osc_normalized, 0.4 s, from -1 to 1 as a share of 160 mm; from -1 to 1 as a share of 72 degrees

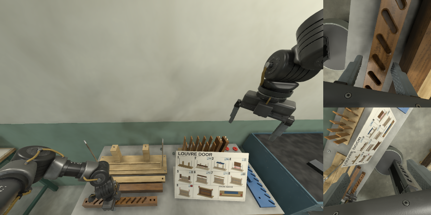R 379 -350 563, 0 0 -100, -78 -63 0, 110. L 374 233 32, 0 0 -100, 100 -9 0, 56. Base. Camera 138 -9 836, 82 -9 -56, -11 -99 0

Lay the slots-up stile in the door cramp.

[0.000, 0.000, 0.000, 0.000, 0.000, 0.000, -1.00, 0.004, 0.000, -0.002, 0.000, 0.000, 0.000, 0.71, 0.000, 0.000, 0.000]
